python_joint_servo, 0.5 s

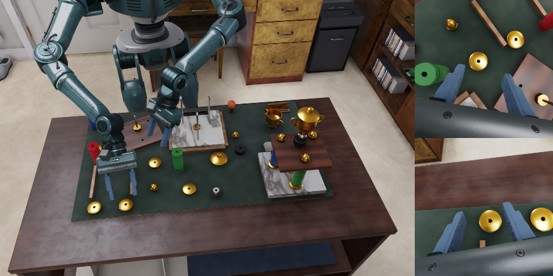R joints 74 29 -93 59 -132 43 54, 717 -248 80, 67 -6 -74, -7 -100 2, 56. L joints 87 2 -105 63 -85 48 0, 564 -108 115, 22 -40 -89, -88 -48 0, 57. Torso joints 409. Base. Camera 1287 -169 925, -62 20 -76, 31 95 -1
right.servo_j([1.297, 0.513, -1.619, 1.027, -2.303, 0.757, 0.939])
right.gripper.move(0.056)
left.servo_j([1.526, 0.036, -1.838, 1.106, -1.488, 0.830, -0.005])
left.gripper.move(0.057)
torso.move(0.409)
base.move(0.000, 0.000, 0.000)

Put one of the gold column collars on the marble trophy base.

right.servo_j([1.300, 0.517, -1.619, 1.031, -2.302, 0.759, 0.938])
left.servo_j([1.506, -0.101, -2.000, 1.048, -1.844, 0.692, 0.772])
torso.move(0.408)
